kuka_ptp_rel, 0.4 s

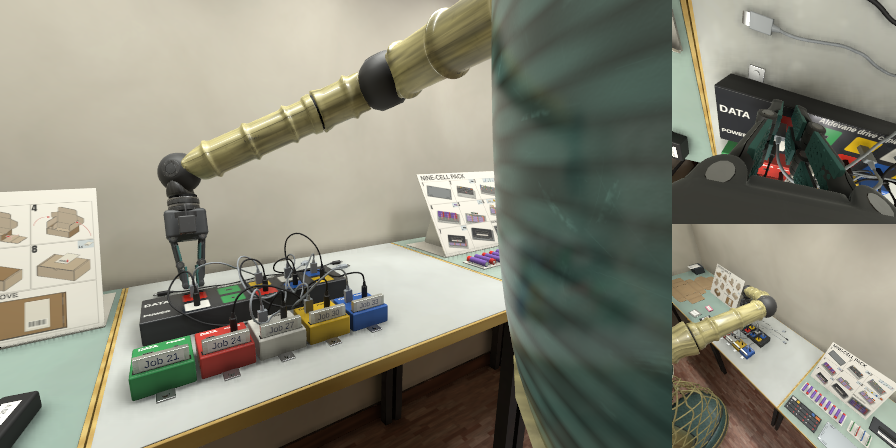R joints 86 28 69 76 109 74 63, 803 -100 855, -27 11 -96, -34 -94 -1, 15. Torso joints 758. Base. Camera 153 178 1096, 65 -74 -20, -75 -66 -2

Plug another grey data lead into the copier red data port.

PTP_REL {A1 0.04, A2 -0.02, A3 -0.10, A4 0.06, A5 -0.07, A6 0.02, A7 0.30}
GRIP(25.3)
